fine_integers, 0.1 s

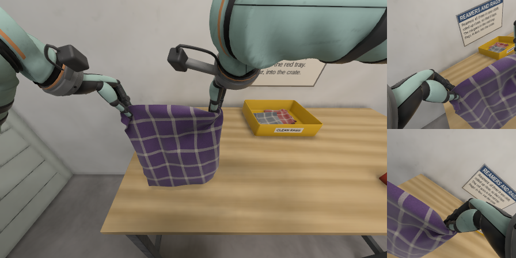R 435 -38 318, 4 13 -99, 98 -21 1, 0, tips 12 38 105, 18 42 106, 4 39 106. L 436 159 313, 0 -38 -92, -100 1 -1, 0, tips 14 -38 105, 19 -45 106, 3 -38 106. Base. Head 0 30. Camera 159 8 492, 78 0 -63, 0 -100 1
43470,-3754,31793,-23752,-19218,-1754,0,1240,3797,10460,1830,4213,10553,354,3945,10595,43640,15899,31342,19992,-20191,4027,0,1389,-3825,10473,1880,-4466,10622,334,-3797,10559,0,0,0,10,5220

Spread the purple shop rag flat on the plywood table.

44785,-4434,31248,-23670,-19127,-1663,49,1663,6576,8946,1519,2262,9566,418,2880,9947,44967,15200,30942,19993,-20167,3845,49,1625,-6650,8973,1543,-2345,9564,458,-2806,9952,108,-68,-2,5,5197
